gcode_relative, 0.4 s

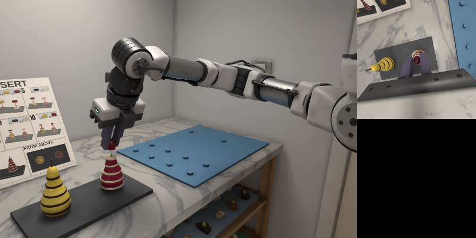R 708 243 137, 43 3 -90, 6 -100 0, 18. Base. Camera 174 530 352, 70 -67 -25, -69 -72 2

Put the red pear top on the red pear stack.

G91 G1 X1.7 Y0.8 Z-10.9 A0.0 B0.0 C0.0 S17.1
